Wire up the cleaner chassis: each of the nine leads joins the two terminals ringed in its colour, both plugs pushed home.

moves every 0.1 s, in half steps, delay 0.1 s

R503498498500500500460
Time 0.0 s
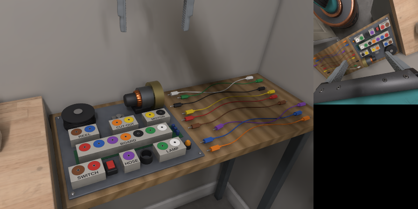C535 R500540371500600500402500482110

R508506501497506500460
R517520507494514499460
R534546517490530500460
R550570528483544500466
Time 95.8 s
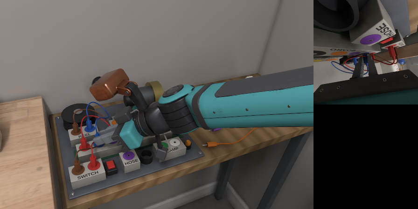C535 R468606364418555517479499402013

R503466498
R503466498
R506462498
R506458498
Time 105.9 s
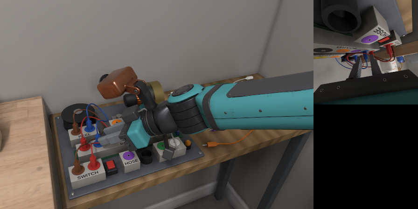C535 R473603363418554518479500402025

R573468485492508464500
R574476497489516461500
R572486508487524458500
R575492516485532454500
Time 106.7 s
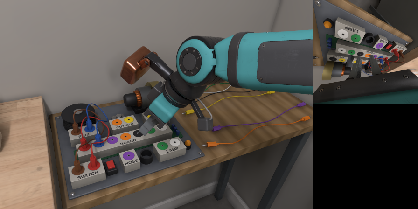C535 R500597366460589522448498414025

R597498547465564458500
R596500545462566463500
R594500546460566467500
R594500546459566473500
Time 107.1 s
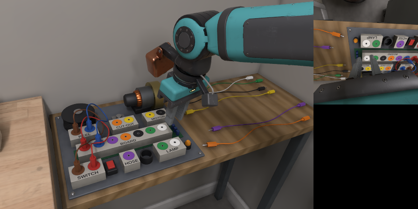C535 R517597375490599511419499441025

R591500546458566479500
R587502543457568484500
R583502541456570490500
R579502539457572494500
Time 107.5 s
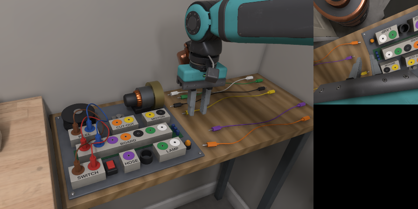C535 R532597383502599487402499478025

R575504537460572499500
R572506535465574503500
R564506531470576506500
R557508528476578507500
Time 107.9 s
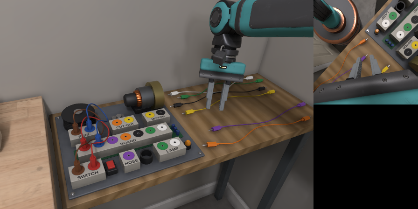C535 R545599390491593466403499523025

R549510524483578507500
R543514523487576506500
R536518519490568507500
R529520514493554507500
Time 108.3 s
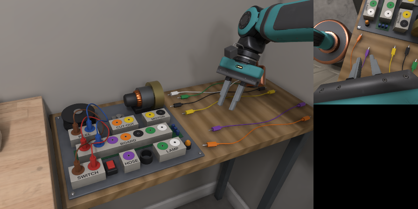C535 R554601394470589465425500566025

R519522509496536505500
R512520504500522503500
R504512502
hold
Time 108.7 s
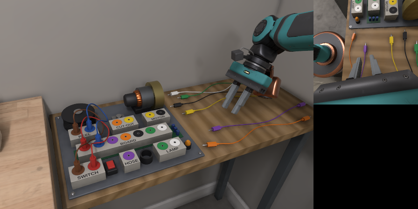C535 R557605396460586470441500581025

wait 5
R499498498
hold
hold
hold
R495502493500506500500
R492508489500514497500
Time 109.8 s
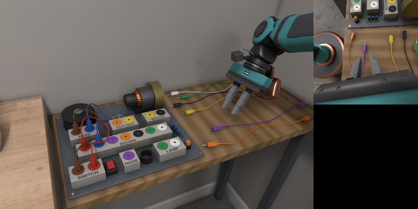C535 R557605396459587471441500581025

R484516482502524496500
R479520478504528495500
R475528476504530495500
R473532475504530495500
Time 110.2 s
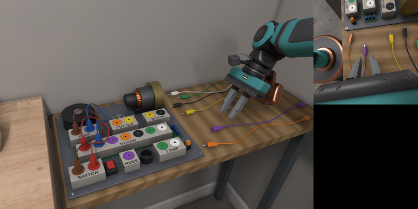C535 R555608394458588476451500587025

R474538481
R478536486502510499500
R485528493500502500500
R491520494
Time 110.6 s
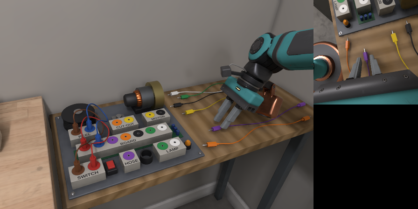C535 R551614391457589483463500593025

hold
hold
hold
R502498499500500500476
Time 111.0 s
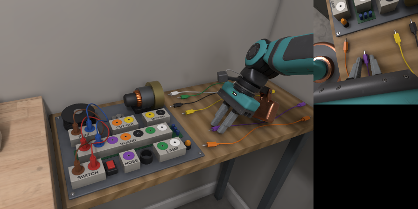C535 R549617390457589483463500593025

hold
hold
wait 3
R499478496502494499500
R499456491502486496500
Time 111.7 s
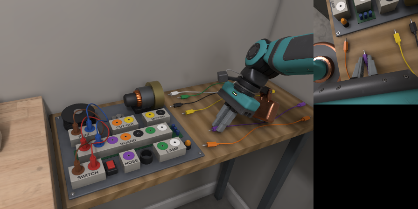C535 R549617390457589483463500593013

R496428481504462492500
R494418470506440488500
R492420464510426486500
R489430461512422486500
